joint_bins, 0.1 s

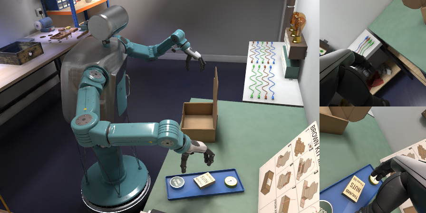R joints 73 80 -56 80 104 -61 -35, 541 -508 878, 0 0 -100, 88 48 0, 82, tips 15 -2 124, 21 95 126, 4 95 126. L joints 52 49 -20 116 54 -90 21, 546 291 903, 0 0 -100, -97 25 0, 66, tips 15 -6 124, 21 -87 125, 4 -87 125. Torso joints 192. Base. Camera 537 -1225 1582, -13 84 -52, 99 10 -8

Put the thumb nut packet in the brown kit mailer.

128 128 128 129 128 128 128 219 128 128 128 128 128 128 128 128 128 128 128 128 128 128 128 128 175 128 128 128 128 128 128 128 128 128 128 130 127 132
